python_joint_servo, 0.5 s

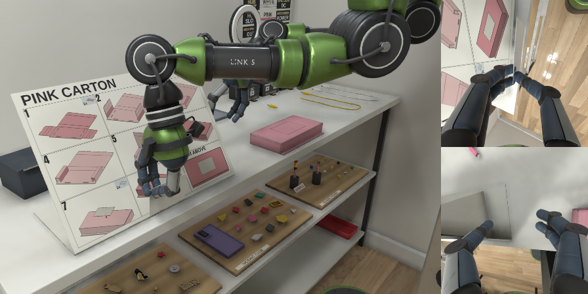R joints -38 4 85 41 -46 110, 467 149 124, 27 23 -93, -6 -96 -26, 72, tips 0 -45 146, 12 44 147, -12 44 147. L joints 49 -4 96 -14 -103 -54, 338 489 97, 39 -3 -92, -92 6 -39, 0, tips 0 6 144, 12 -6 147, -12 -5 146. Torso joints 806. Base. Camera -123 840 429, 60 -69 -40, -76 -65 0
right.servo_j([-0.662, 0.069, 1.488, 0.720, -0.801, 1.928])
right.gripper.move(0.072)
right.move_thumb(0.000, -0.045, 0.146)
right.move_index(0.012, 0.044, 0.147)
right.move_middle(-0.012, 0.044, 0.147)
left.servo_j([0.853, -0.064, 1.684, -0.240, -1.798, -0.951])
left.gripper.move(0.000)
left.move_thumb(0.000, 0.006, 0.144)
left.move_index(0.012, -0.006, 0.147)
left.move_middle(-0.012, -0.005, 0.146)
torso.move(0.806)
base.move(0.000, 0.000, 0.000)

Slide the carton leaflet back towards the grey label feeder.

right.servo_j([-0.747, 0.166, 1.368, 0.674, -0.728, 1.996])
right.move_thumb(0.000, -0.046, 0.146)
left.servo_j([0.784, -0.121, 1.718, -0.266, -1.824, -0.886])
left.move_thumb(0.000, -0.004, 0.140)
left.move_index(0.012, 0.009, 0.138)
left.move_middle(-0.012, 0.008, 0.139)
